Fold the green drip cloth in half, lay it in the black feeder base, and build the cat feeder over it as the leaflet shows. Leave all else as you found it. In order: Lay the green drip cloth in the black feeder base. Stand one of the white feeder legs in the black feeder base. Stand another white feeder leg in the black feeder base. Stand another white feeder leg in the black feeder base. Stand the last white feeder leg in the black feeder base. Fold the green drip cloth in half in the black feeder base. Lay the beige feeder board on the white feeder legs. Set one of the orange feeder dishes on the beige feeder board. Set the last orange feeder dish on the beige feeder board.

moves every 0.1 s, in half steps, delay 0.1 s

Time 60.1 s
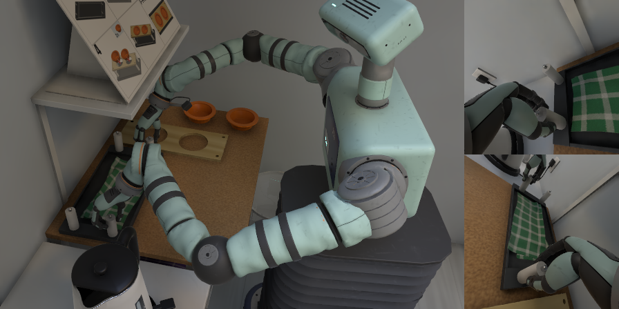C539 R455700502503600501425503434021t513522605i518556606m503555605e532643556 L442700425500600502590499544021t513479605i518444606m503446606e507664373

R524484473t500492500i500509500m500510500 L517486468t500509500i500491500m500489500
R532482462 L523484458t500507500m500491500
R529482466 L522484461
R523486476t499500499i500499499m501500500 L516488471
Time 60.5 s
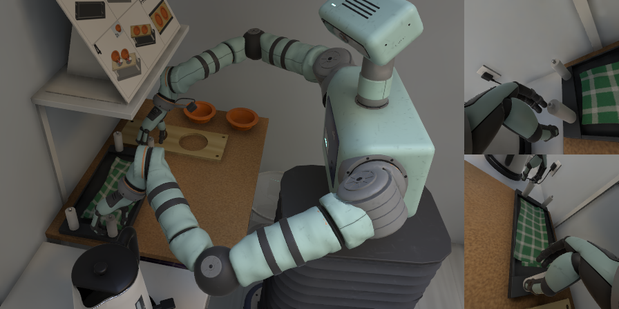C539 R460698497503600502425503434036t513515605i518564606m503564605e533641557 L445698419499600502590500544037t513486605i518436606m503436606e508665366

R513488491500504500500t499496499i500504499m500504500 L513484486499504498500
R507486505500508500500t499490500i500510500m500510500 L517474502499510498500
R509480520500516500500t500490500 L534458513500520500500
R511472533499526503500i500506500m500506500 L553446524500532500500e498484479
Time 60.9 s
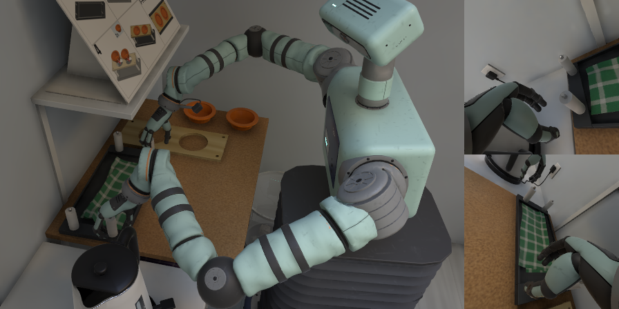C539 R463695495503600502423503436045t512511604i518569605m503569605e534640558 L449694415500600502591499541040t512487605i518434606m503434606e510665361

R514470543499534503500 L568448529498536501500
R515474549499536503500 L576462532498538501500
R514482547500534504500 L579484533499538498500
R513490545500530504500 L582506535499536498500
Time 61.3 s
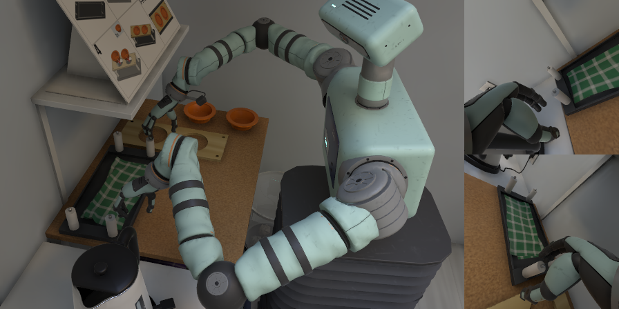C539 R465690504501600500410501456058t513504604i518575605m503574605e540635563 L462684421499600501599501516040t512487605i518434606m503434606e510662357

R513498545501530502500 L582524535499536498500
R513506545501532502500 L578530535499536498500
R512516543499534503500 L557522526499526498500
R513524541499536503500 L534512513500514500500
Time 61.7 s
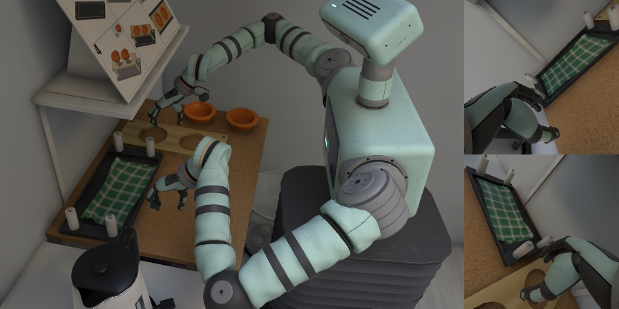C539 R468690514499600500402499479058t513504604i518575605m503574605e547633567 L480689429499600500599500488040t512487605i518434606m503434606e513667356

R512534535500538504500 L516504505502506499500
R510542531500538504500
R509540525501530502500
R507530517501522502500 L501496497
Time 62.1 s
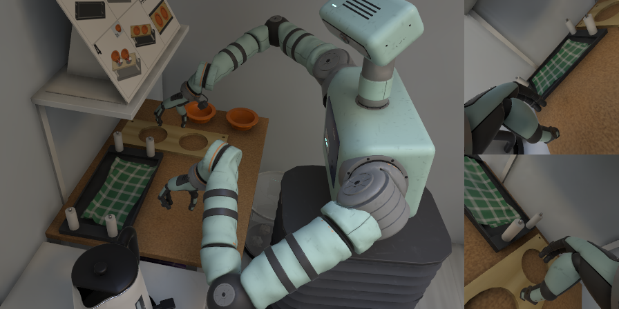C539 R470698523496600500400496508058t513504604i518575605m503574605e550636569 L484690431500600500598500482040t512487605i518434606m503434606e514669356

R505516509501514502500
R503504501
hold
hold
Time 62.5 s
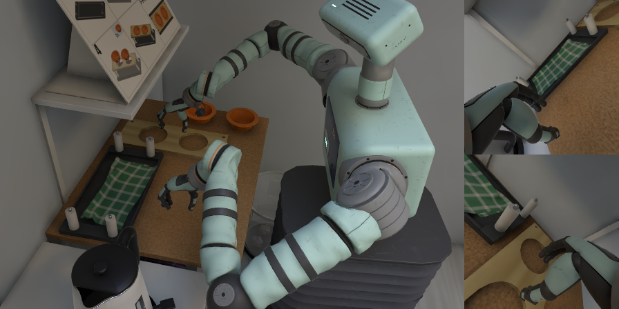C539 R470703526495600501402495519058t513504604i518575605m503574605e550639569 L484690431500600500598500482040t512487605i518434606m503434606e514669356

R502504499
R502512499
R503522496
R503532496t500504500i500497500m500497500
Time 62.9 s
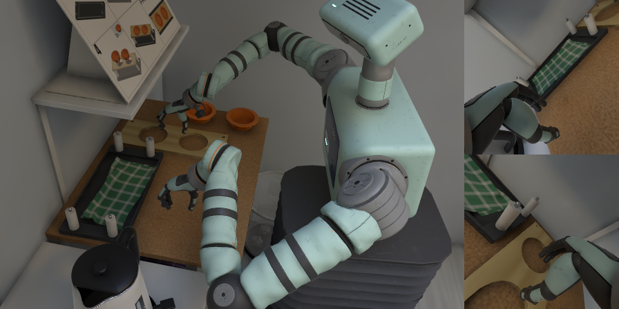C539 R470704526495600501402495519058t513504604i518575605m503574605e550640568 L484690431500600500598500482040t512487605i518434606m503434606e514669356

R504532498t500510500i500491500m500492500
R504526498t500513500i500488500m500488500e494514494
R502514499t500512500i500488500m500488500e495506496
R501504497t500504500i500498500m500499500e496504497
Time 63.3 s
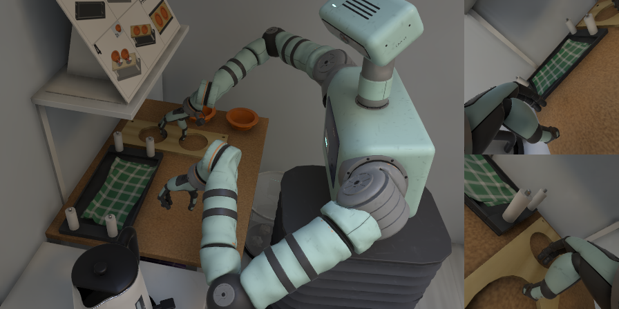C539 R471712526496600501402495519043t513512604i518567605m503567605e549644567 L484690431500600500598500482040t512487605i518434606m503434606e514669356

R504502498500502500500t500504499i500499499m500501499
Rt501505499i500498499
Rt501509499i500493499m500495499
Rt501509499i500492500
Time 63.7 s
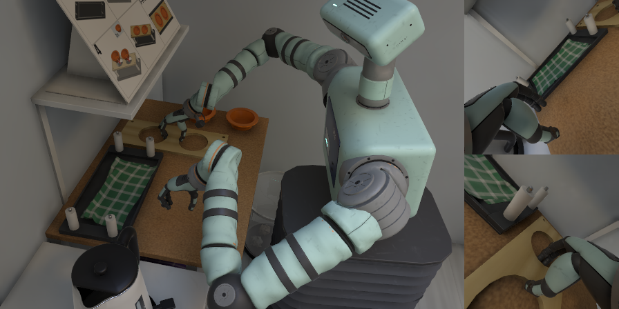C539 R471713526495600501402495520038t513516604i518566605m503566605e549645567 L484690431500600500598500482040t512487605i518434606m503434606e514669356

Rt501510499i500491500
Rt501511498i500491499m500495499
Rt501512497
Rt501514497i499490498m500494499
hold
Rt501516497i499489498
R504496498
R504486498
R502472499
R502448499t501516496i500490498m501494499
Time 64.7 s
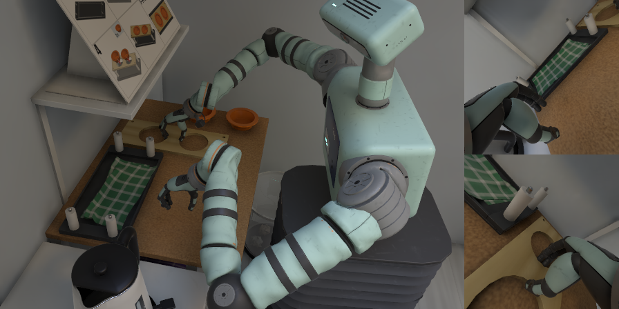C539 R471712525495600501402495520033t513517604i517562605m503564605e549644567 L484690431500600500598500482040t512487605i518434606m503434606e514669356

R501428497t501510498i500493499m500494500
R500420496500498500500t499489503i501506502m500500501
R502434495
R503466496500498500500m500503501
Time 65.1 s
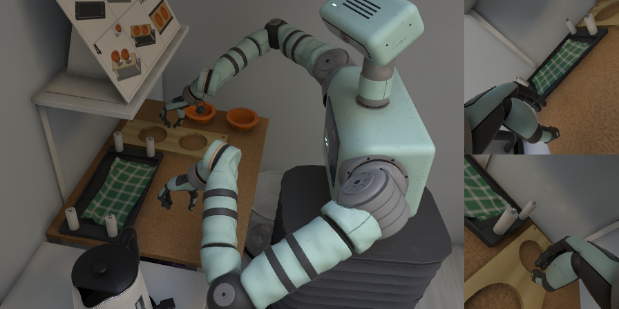C539 R470698525495600501402495519010t514532602i517553604m503557604e550637569 L484690431500600500598500482040t512487605i518434606m503434606e514669356

hold
hold
R496490488
R489478474
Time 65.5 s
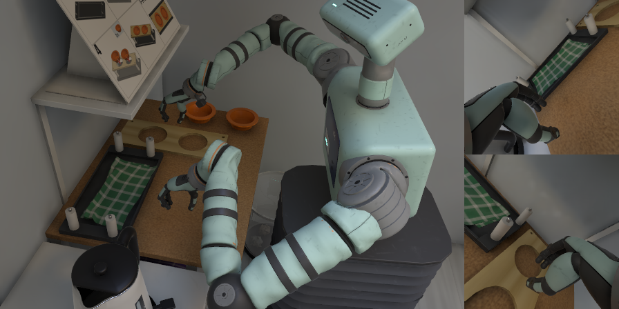C539 R471694525495600501402495518027t513520604i518560605m503560605e550634569 L484690431500600500598500482040t512487605i518434606m503434606e514669356

R476464456
R465458439499500498500
R456464422
R449480414501498497500
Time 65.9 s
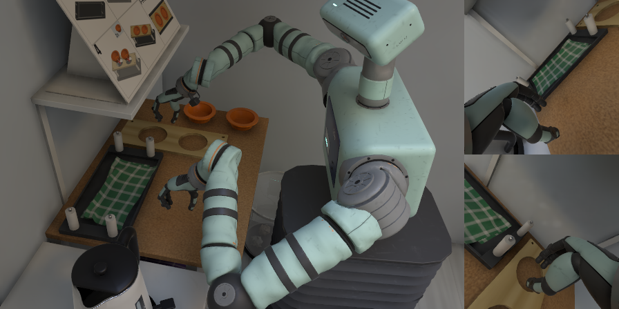C539 R465688516496600500402496518028t513519604i518560605m503560605e542635565 L484690431500600500598500482040t512487605i518434606m503434606e514669356

R450512416501498497500
R456542422499500498500
R461560432499500498500
R467570443
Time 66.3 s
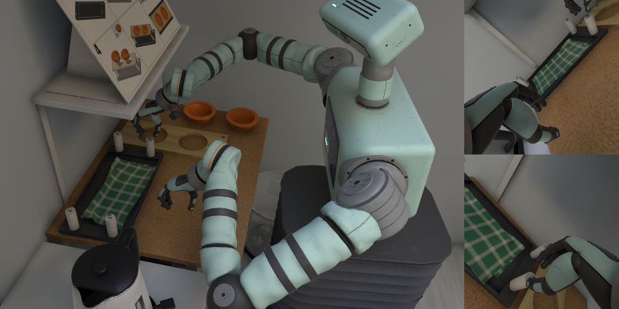C539 R454691498499600500402499518028t513519604i518560605m503560605e526641551 L484690431500600500598500482040t512487605i518434606m503434606e514669356

R474568451500498500500
R479558461
R488542477e487522468
R496526488
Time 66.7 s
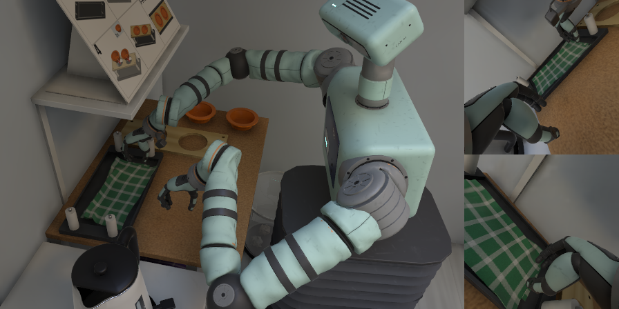C539 R447705487500600501401500517028t513519604i518560605m503560605e520651539 L484690431500600500598500482040t512487605i518434606m503434606e514669356

R501518497498500501500
R503514501
R503508501
R502502499
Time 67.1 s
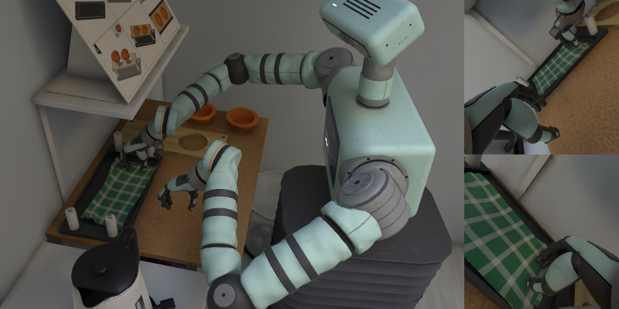C539 R446711485500600500401500517028t513519604i518560605m503560605e519653536 L484690431500600500598500482040t512487605i518434606m503434606e514669356

R502500499
hold
hold
R498496501
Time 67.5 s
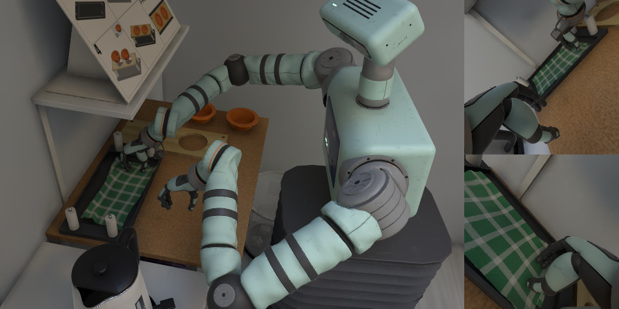C539 R446712485500600500401500517028t513519604i518560605m503560605e519653536 L484690431500600500598500482040t512487605i518434606m503434606e514669356

R493496504
R489498506
R489496506
R489496506
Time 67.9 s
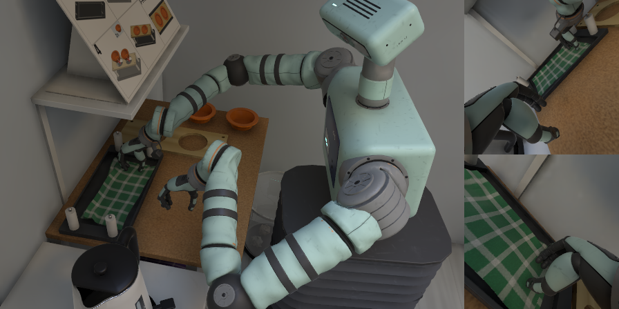C539 R444712486500600500401500517028t513519604i518560605m503560605e519653536 L484690431500600500598500482040t512487605i518434606m503434606e514669356

R487498505
R488496504
R491496505
R495494503
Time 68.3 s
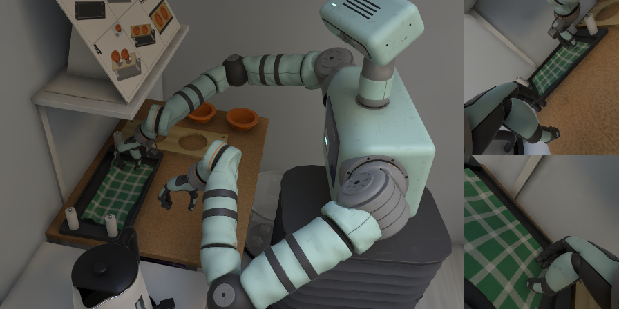C539 R441711487500600500401500517028t513519604i518560605m503560605e518653535 L484690431500600500598500482040t512487605i518434606m503434606e514669356

R498488501
R502476499
R504464500
R503466501
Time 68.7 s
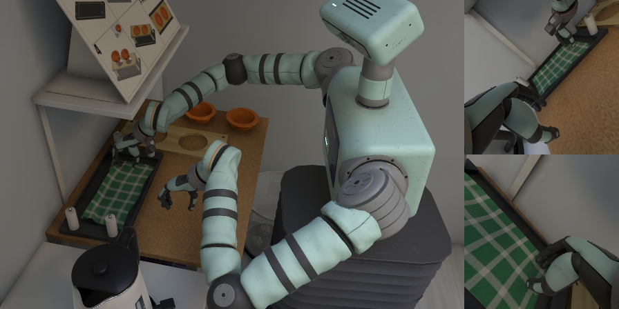C539 R441708487500600500401500517028t513519604i518560605m503560605e518652535 L484690431500600500598500482040t512487605i518434606m503434606e514669356

R502474499
R502484499
hold
hold
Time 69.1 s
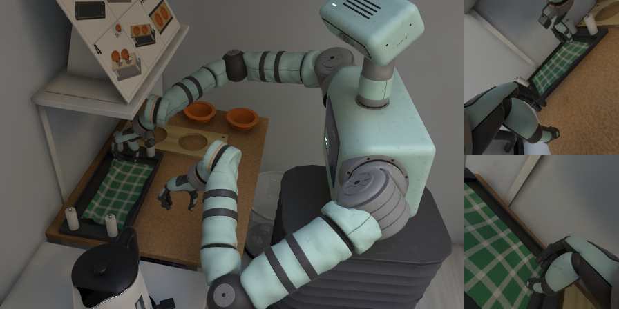C539 R441704487500600500401500517028t513519604i518560605m503560605e517650535 L484690431500600500598500482040t512487605i518434606m503434606e514669355

hold
hold
hold
R503498501
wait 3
R509488509t500495500i500505500m500505500
R520478521t500489500i500510500m500511500
R534464538501502502500t500486500i500514500m500514500
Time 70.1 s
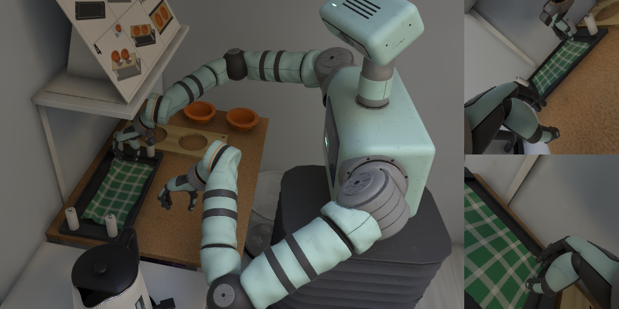C539 R442703489500600500401500517033t512517605i518562605m503562605e518649537 L484690431500600500598500482040t512487605i518434606m503434606e514669356

R545454555t500489500
R555454568501500502500e547464570
R562462578499502503500e559462575
R568484584501502502500
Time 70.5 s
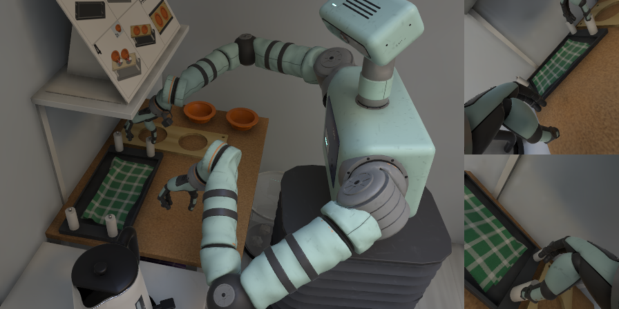C539 R452694502498600500402498518057t512505605i518574605m503574605e526643550 L484690431500600500598500482040t512487605i518434606m503434606e514669355

R568508584501502502500
R561528576501502502500
R554540566501502502500
R541534551
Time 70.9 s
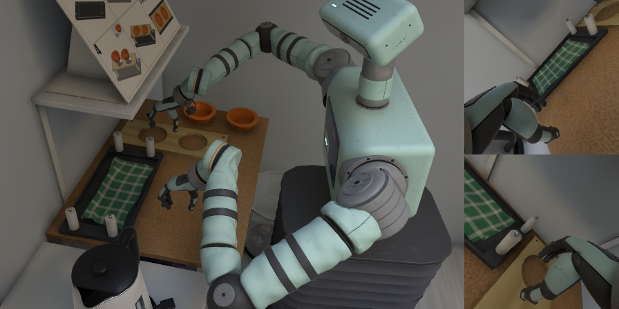C539 R466698520495600501402495519058t512504605i518575605m503574605e542639564 L484690431500600500598500482040t512487605i518434606m503434606e514669355

R529522532
R515510515
hold
hold
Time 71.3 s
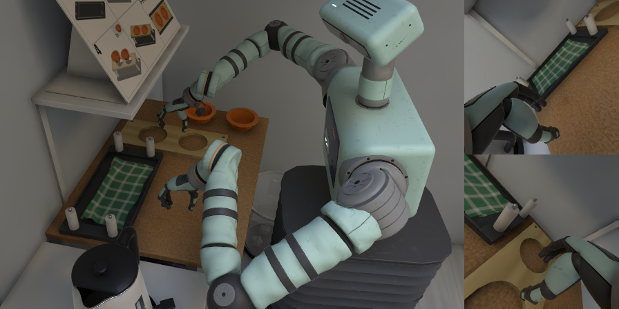C539 R470703526495600501402495520058t512504605i518575605m503574605e550639569 L484690431500600500598500482040t512487605i518434606m503434606e514669356

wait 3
R501496497
hold
hold
R503504496
R503512496501500502500
R502522499
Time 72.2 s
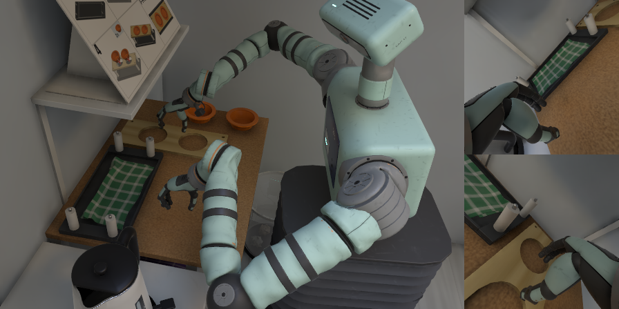C539 R470703526495600501402495520058t512504605i518575605m503574605e550639568 L484690431500600500598500482040t512487605i518434606m503434606e514669356

R502532499t500503500i500498500m500497500
R503532496t500508500i500492500m500492500
R503528496t500512500i500488500m500488500
R502516499t500511500i500489500m500488500
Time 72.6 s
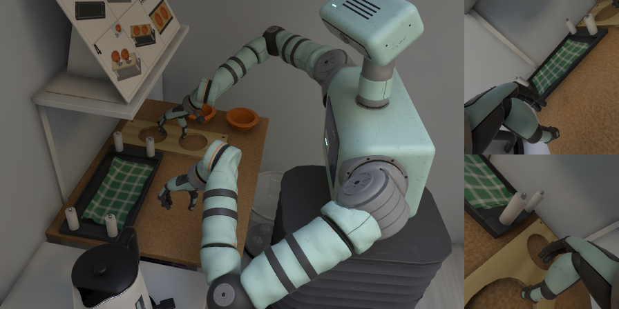C539 R470710526495600501402495520052t512507605i518572605m503571605e549644568 L484690431500600500598500482040t512487605i518434606m503434606e514669356

R502504499t500501500i500499500m500499500
R504500498t501504499i499498499m500500499
Rt501506499
Rt501510498i500494499m500496499
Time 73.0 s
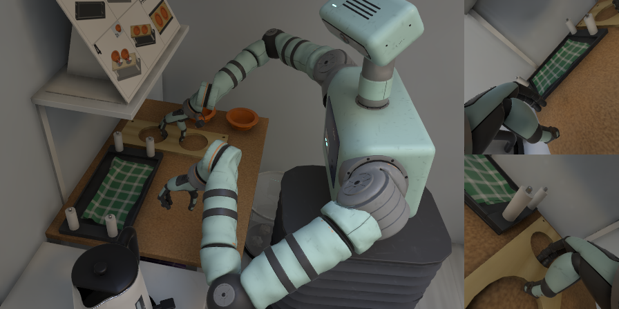C539 R470712526495600501402494520039t513513605i518565605m503565605e549645567 L484690431500600500598500482040t512487605i518434606m503434606e514669356

Rt500510499i500493500m500495500
Rt500510498i500492499m500494499
Rt500512498i500491499m500494499
Rt501514498i500491499m500494499
Rt501515497i500490498
Rt501516497m500494499
Rt501517497i499489498m500493499
R502496499t501518496
R502486499
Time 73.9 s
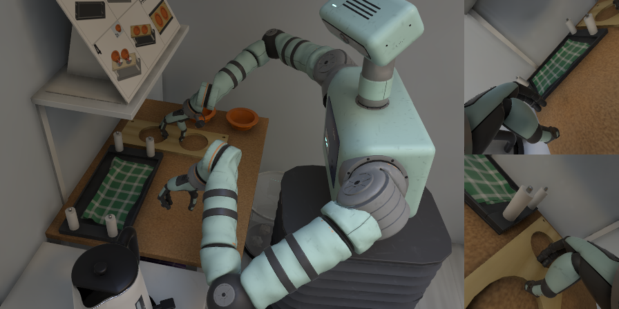C539 R470712526495600501402494520036t513515604i518563605m503563605e549645567 L484690431500600500598500482040t512487605i518434606m503434606e514669356

R502472499
R501446497
R503426496t501512497i500492498m501494498e501456506
R502420495500498500500t499489503i501506502m500502501e500452504
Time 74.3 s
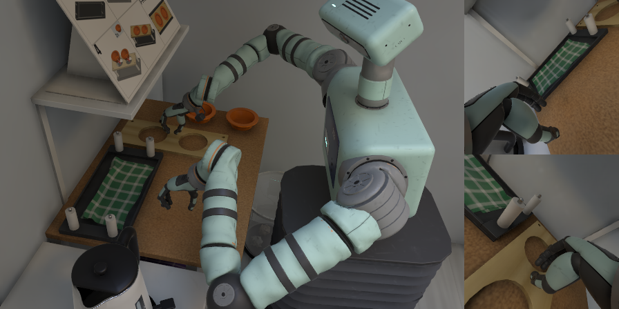C539 R470704526494600501402494520011t514531601i517553604m503557604e550642568 L484690431500600500598500482040t512487605i518434606m503434606e514669356

R502434495
R501468497
hold
R502498499
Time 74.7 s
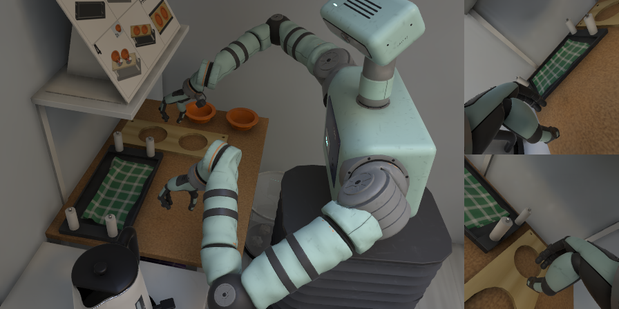C539 R470694525494600501402494519026t512520604i518559606m503559605e550634569 L484690431500600500598500482040t512487605i518434606m503434606e514669356

R503508501t500494500i500506500m500506500
R503526501499502498500t500489500i500511500m500511500
R501536502500502496500t500487500i500513500m500513500
R501536502500502496500
